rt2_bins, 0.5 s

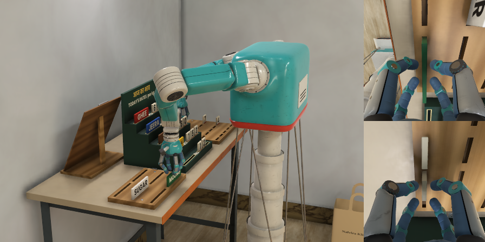R 538 -295 851, 0 0 -100, -72 69 0, 29, tips 0 -21 123, 22 0 123, 0 21 123, -22 0 123. L 306 332 850, 0 0 -100, 70 71 0, 29, tips 0 21 123, 21 0 123, 0 -22 123, -22 0 123. Base. Camera -454 2049 1618, 37 -88 -29, -92 -38 -1

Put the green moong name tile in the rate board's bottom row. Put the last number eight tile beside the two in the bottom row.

0 128 128 115 128 128 128 224 128 133 128 123 128 128 128 124 128 132 128 128 128 128 114 128 128 128 225 128 123 128 123 128 128 128 132 128 133 128 128 128 128 128
